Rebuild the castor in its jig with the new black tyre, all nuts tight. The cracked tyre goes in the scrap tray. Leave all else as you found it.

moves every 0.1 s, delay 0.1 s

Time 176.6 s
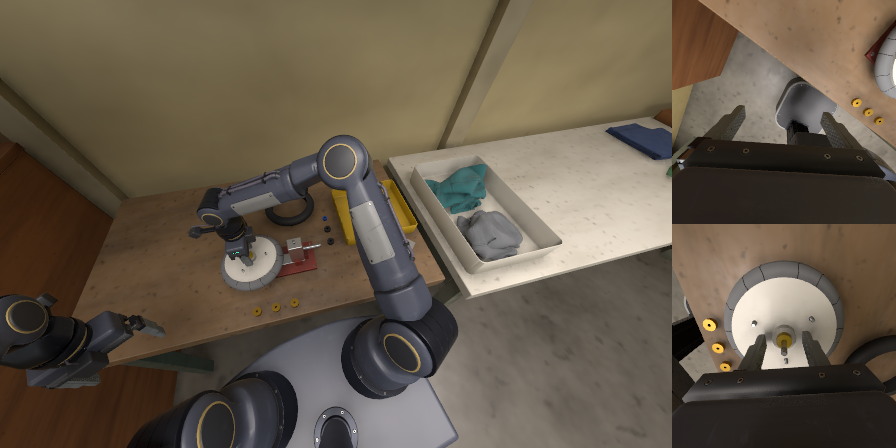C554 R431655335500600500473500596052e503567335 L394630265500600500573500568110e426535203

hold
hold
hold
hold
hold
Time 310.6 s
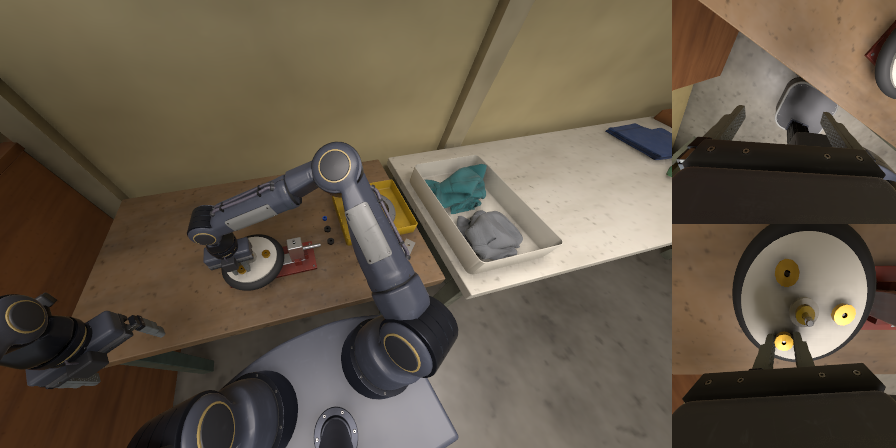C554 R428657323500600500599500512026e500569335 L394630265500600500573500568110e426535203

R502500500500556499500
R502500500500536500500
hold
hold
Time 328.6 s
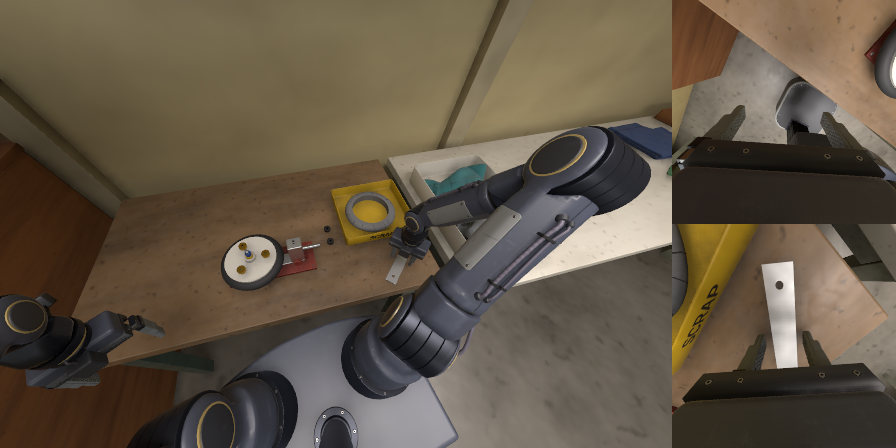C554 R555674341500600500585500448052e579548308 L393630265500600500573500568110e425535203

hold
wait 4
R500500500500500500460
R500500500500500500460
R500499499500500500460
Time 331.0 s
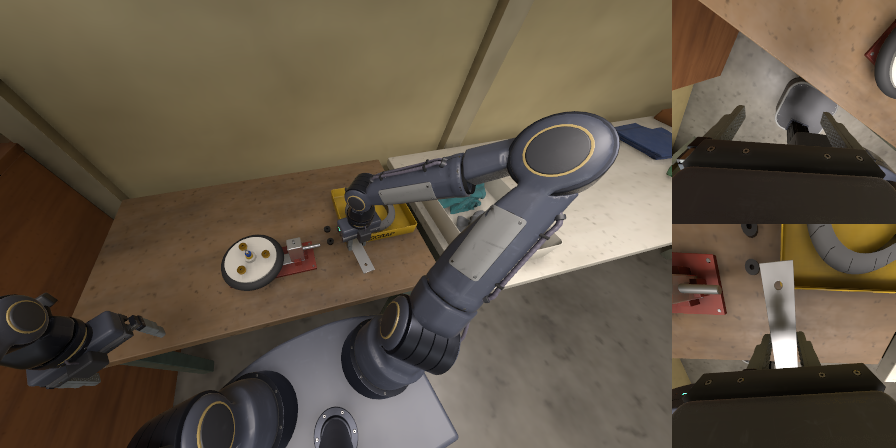C554 R506646340500600500586500550035e566547317 L393630265500600500573500568110e425535203

R435484498500459500500e467522543
R434483498500458501500e459523541
R434483498500458501500e454523535
R434485497500458501500e448523530
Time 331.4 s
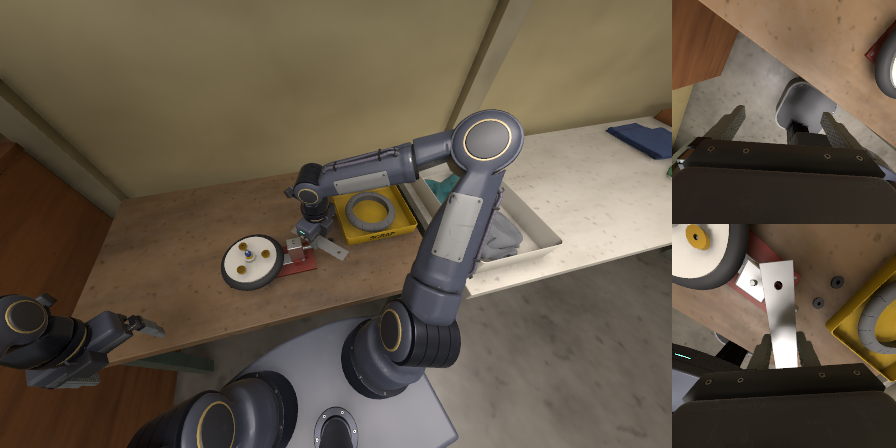C554 R479640340500600500541500591035e549557335 L394630265500600500573500568110e425535203

R436488497501459500500e445524523
R443494498501463500500
R456505498500472501500
R474512499500483501500
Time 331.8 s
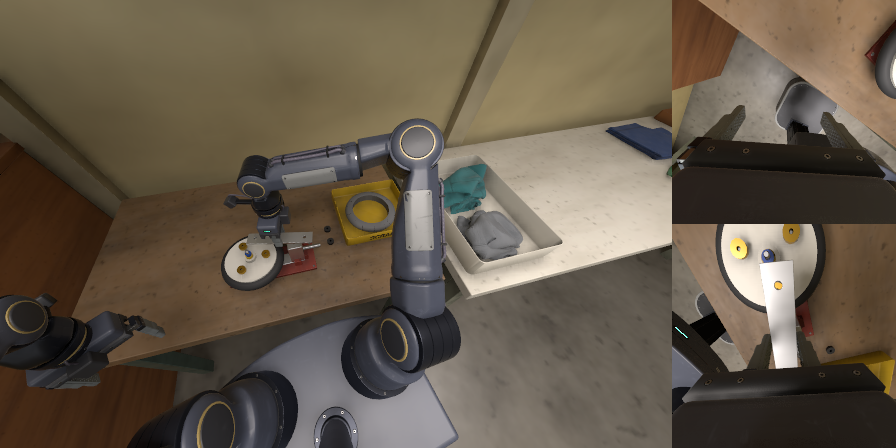C554 R453636339501600500486500599035e528566342 L394630264500600500573500568110e426535203

R490515500501492501500
R499512500
hold
hold
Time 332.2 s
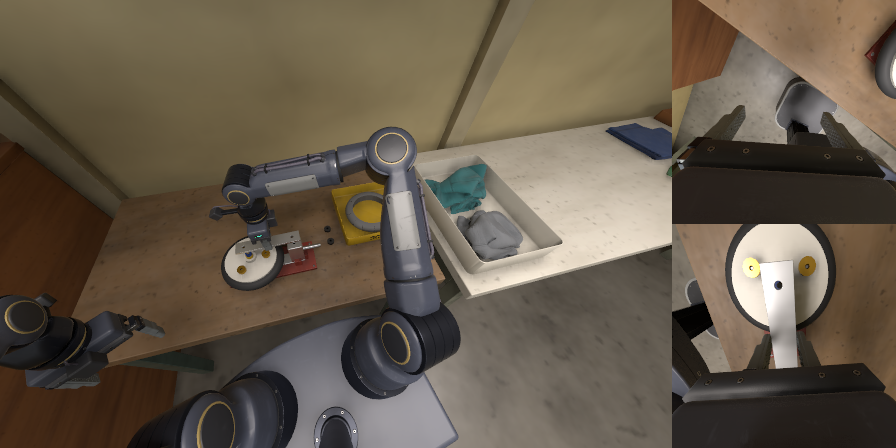C554 R448642339500600501475499597035e525569343 L394630264500600500573500568110e426535203

hold
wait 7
R502499500
hold
hold
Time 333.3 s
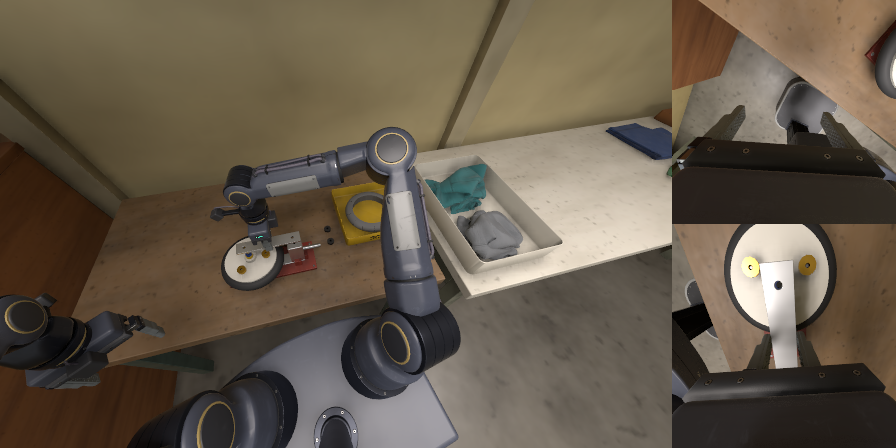C554 R449642339500600501475499597035e526568343 L394630264500600500573500568110e426535203

hold
R500504499
R500508499499500500500
R501509499
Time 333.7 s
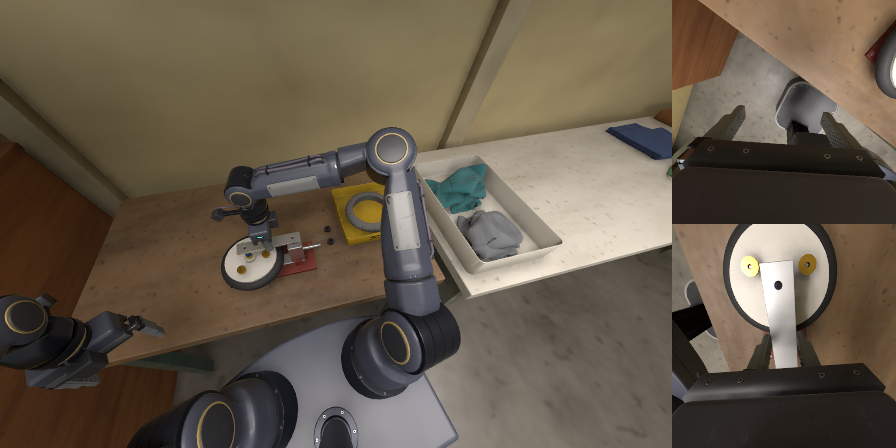C554 R448644339500600500475500597035e525569344 L394630264500600500573500568110e426535203

R501507500
R501504499
hold
hold
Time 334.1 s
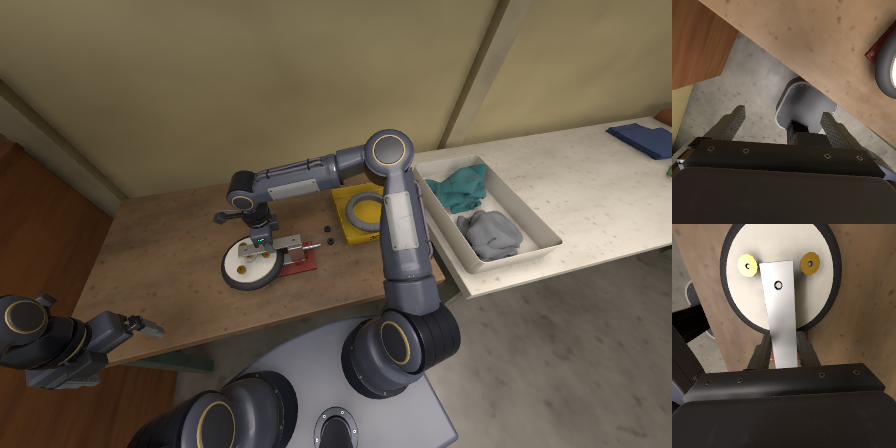C554 R448646339500600500475500597035e525570344 L394630264500600500573500568110e426535203

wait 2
R501503500
R501506499e499506504
R501507499
R501505499
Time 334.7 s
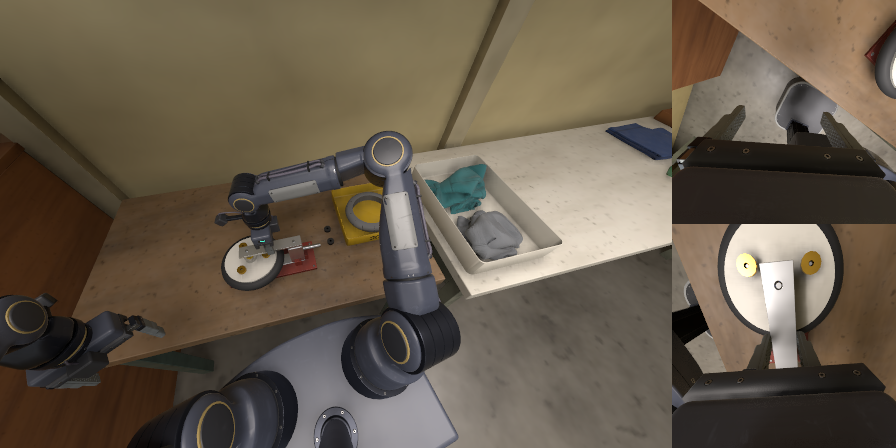C554 R448648339500600500475500597035e525572345 L394630265500600500573500568110e426535203

R501503499
hold
hold
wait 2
R501501499500500500510
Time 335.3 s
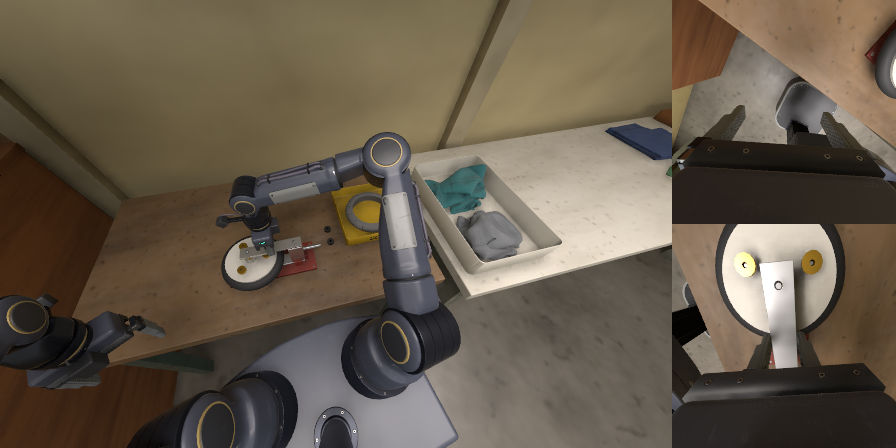C554 R448649339500600500475500597035e524572345 L394630265500600500573500568110e426535203

R501501499500500500509
hold
hold
hold
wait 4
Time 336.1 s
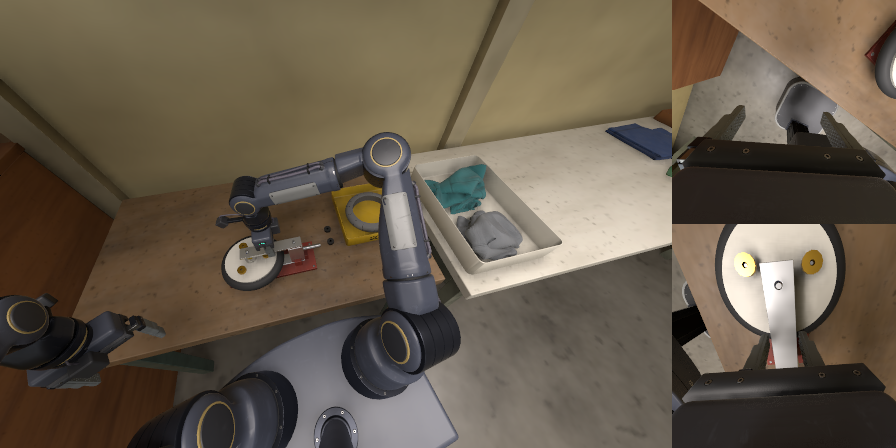C554 R448649339500600500475500597044e524573345 L394630265500600500573500568110e426535203

hold
R501495500
R501488500
R503481502500501500500
R508476505500503500500
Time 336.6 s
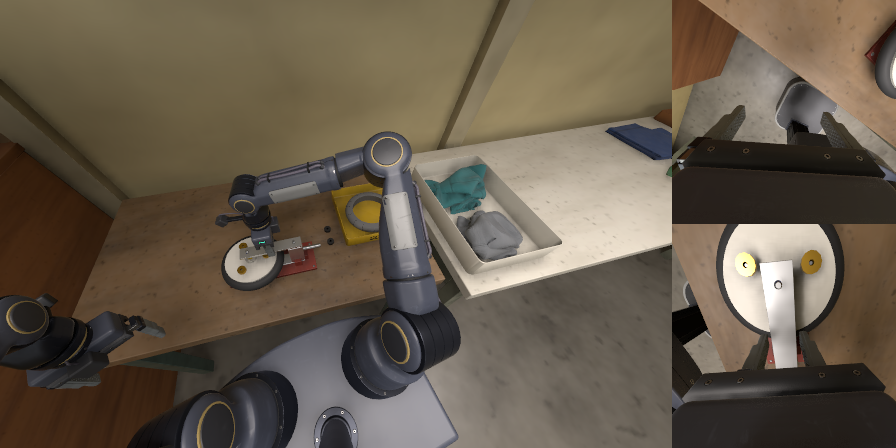C554 R449646339500600500475500597044e525571344 L394630264500600500573500568110e426535203

R518479513500508500500
R530488523500513500500e530493498
R539500531500517500500e536498500
R544509536500519500500
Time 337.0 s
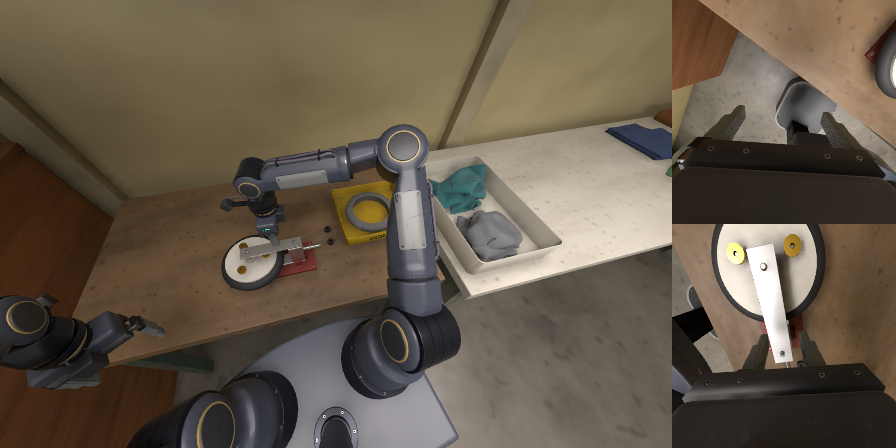C554 R455640345500600500486500599044e532567343 L394630265500600500573500568110e426535203

R546516537500520500500
R546520536500520500500
R544525535500519500500e530508500
R543531534500519500500e527513502
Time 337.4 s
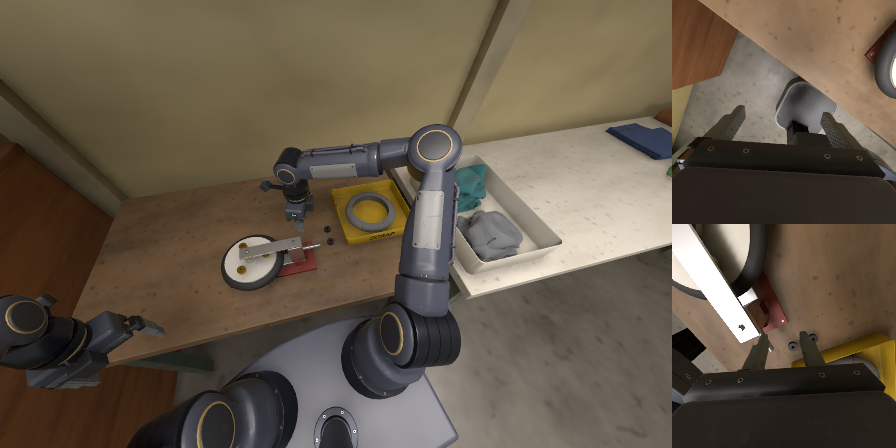C554 R474646360500600500515500599044e547567342 L394630264500600500573500568110e426535203

R535535528501515500500e519516505
R526539520501511500500
R514534511500506500500
R506524504500503500500
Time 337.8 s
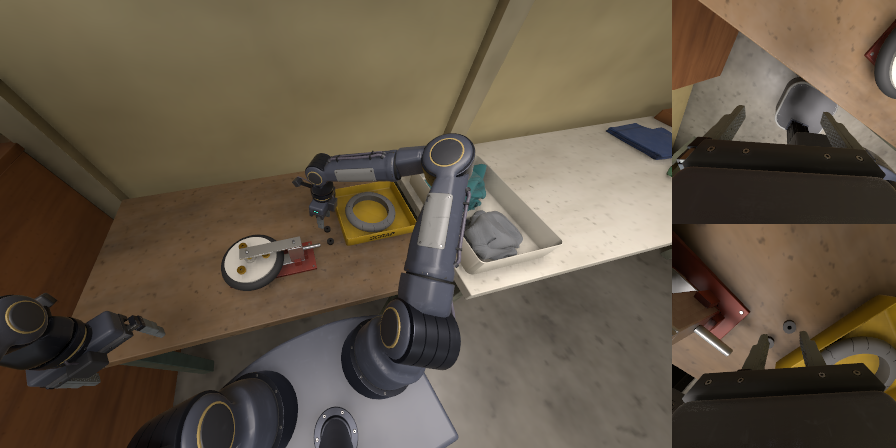C554 R489660372500600500537500593044e556573344 L394630265500600500573500568110e425535203

R501512500
R500504499
hold
R500499499
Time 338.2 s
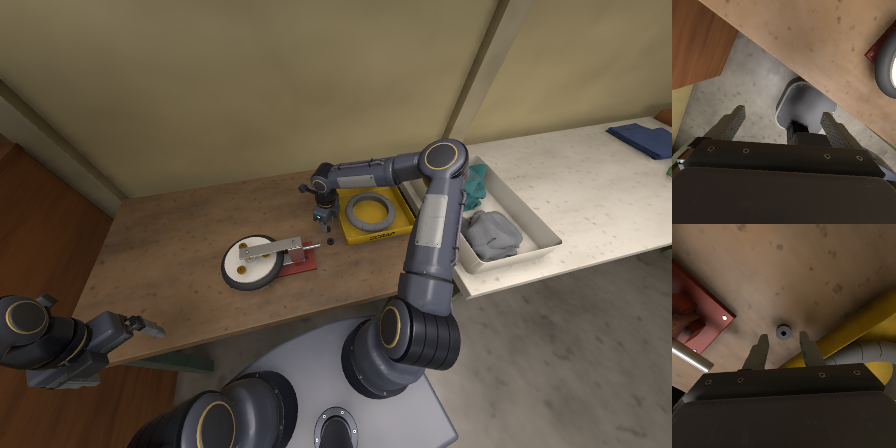C554 R490668373500600500539500592044e556576346 L394630264500600500573500568110e425535203

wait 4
R500504499
R500510499
R500513499
R500513500
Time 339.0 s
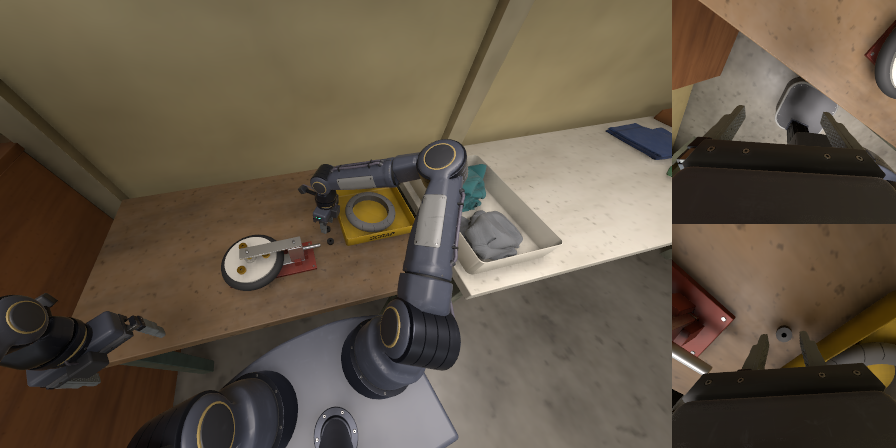C554 R490670373500600500539500592044e555578347 L394630264500600500573500568110e425535203

R500510500
R500507499
hold
R501500499
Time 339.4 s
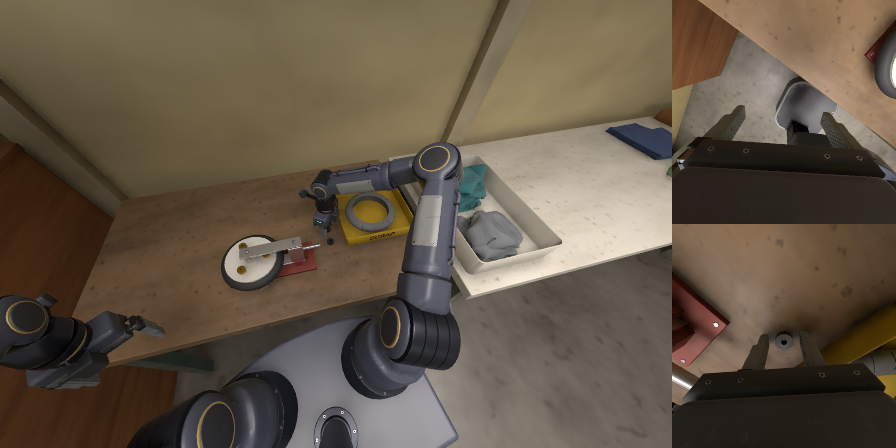C554 R490674373500600500539500592044e555580348 L394630264500600500573500568110e426535203

hold
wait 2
R500499500501500500460
R500499500501500500460
R500499499500500500460
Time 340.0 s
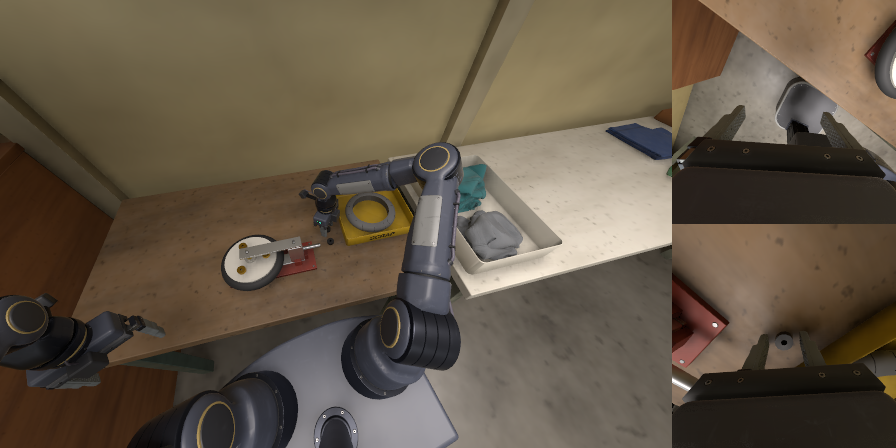C554 R490674373500600500539500592044e555580348 L394630264500600500573500568110e425535203

R501500499500500500460
R501500499500500500473
hold
R500497499
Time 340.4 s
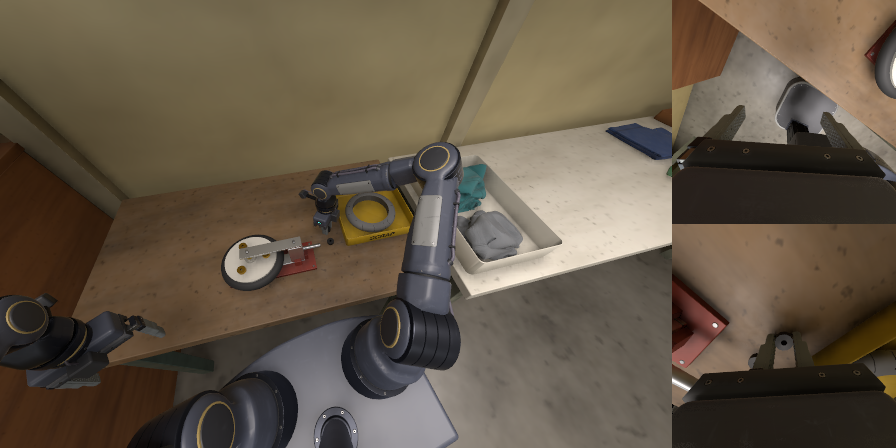C554 R490674373500600500539500592024e555579348 L394630264500600500573500568110e425535203

R500492499
R497481498500496500500e502494497
R493467494500489500500e502489494
R485459489500476500500e497486494
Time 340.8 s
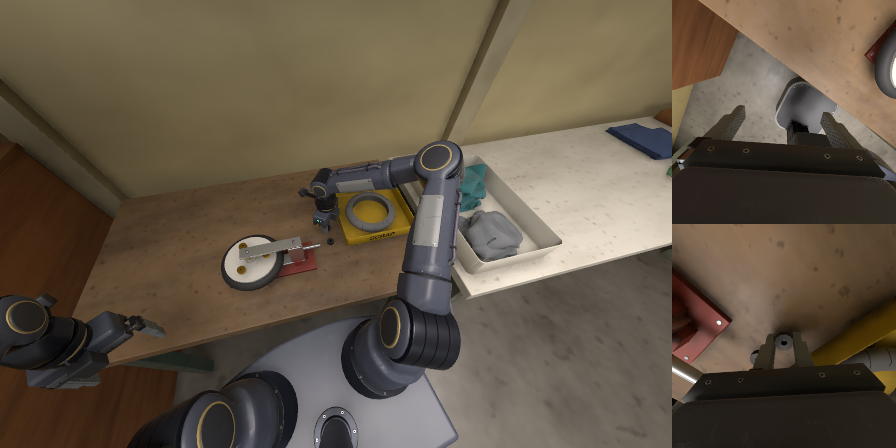C554 R490671373500600500537500593024e555578347 L394630264500600500573500568110e425535203

R474457482500460500500e490488497
R468461478500450500500e484494501
R465468476500446500500e480499503
R465473475500445500500e477503505
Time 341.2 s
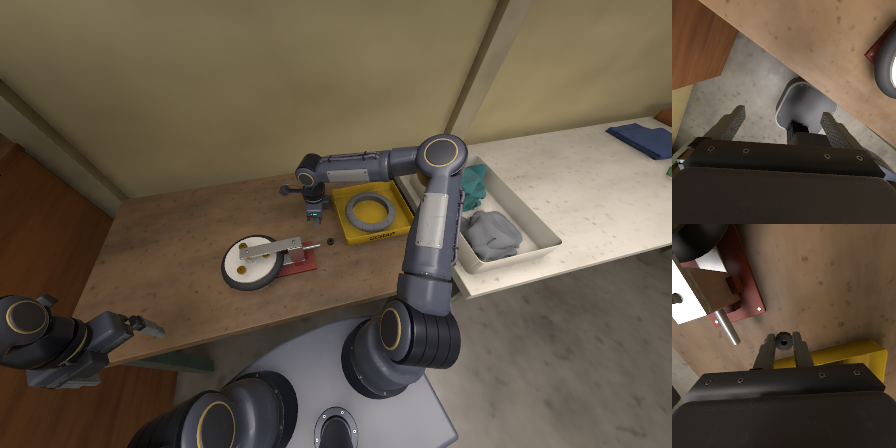C554 R478652366500600500477500597024e550573346 L394630265500600500573500568110e425535203

R465476475500444500500e475505506
R466479476500446500500e473505505
R466482477500446500500e471506505
R465483477500445500500e469507504
